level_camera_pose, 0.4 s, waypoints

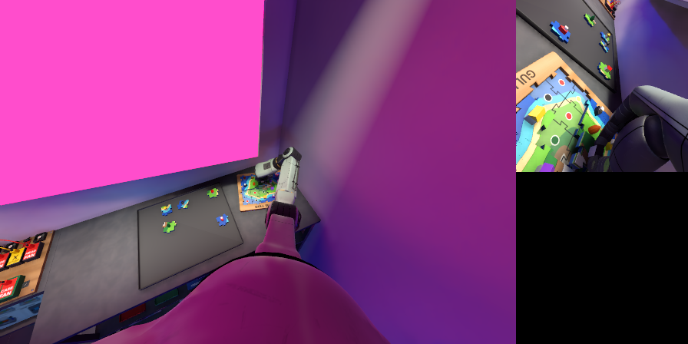R 25 805 625, -6 96 27, -100 -4 -7, 4, tips 20 39 148, 22 70 150, 8 54 76, -14 52 68. Base. Head 9 50. Camera 868, 0 76 65, 100 0 0
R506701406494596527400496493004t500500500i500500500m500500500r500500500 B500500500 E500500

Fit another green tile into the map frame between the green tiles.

R506704406493596527400495492000t501511497i501490497m500499500
